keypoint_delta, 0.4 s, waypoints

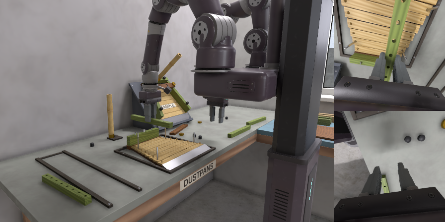R 250 283 1149, -1 100 0, -73 -1 68, 39. L -74 241 1008, -1 100 0, -63 -1 -78, 21. Base. Camera 388, 0 20 98, 100 0 0

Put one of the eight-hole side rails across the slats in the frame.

R593498593499500501501500502 L609484560519499514487499486 B500500500
